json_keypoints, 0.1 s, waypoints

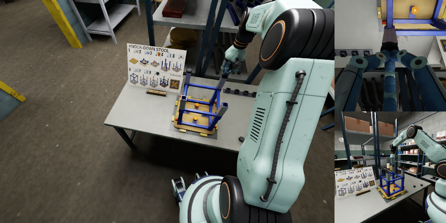R 521 -245 323, 0 1 -100, 82 58 1, 0, tips 0 -8 147, 6 3 147, -7 3 147. Base. Camera 40 196 783, 54 -12 -84, -21 -98 0
{"arm": {"points": [520.3, -246.1, 443.0, 512.6, -250.8, 322.9, 528.9, -239.2, 323.1], "thumb": [0.0, -7.6, 147.0], "index": [5.5, 3.0, 147.1], "middle": [-6.5, 2.9, 147.1]}, "base": [0.0, 0.0, 0.000]}

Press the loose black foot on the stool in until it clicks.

{"arm": {"points": [521.4, -246.6, 435.2, 492.0, -265.9, 315.1, 550.3, -224.5, 315.4], "thumb": [0.0, 26.2, 120.7], "index": [-33.9, -19.1, 104.8], "middle": [33.1, -19.4, 104.7]}}
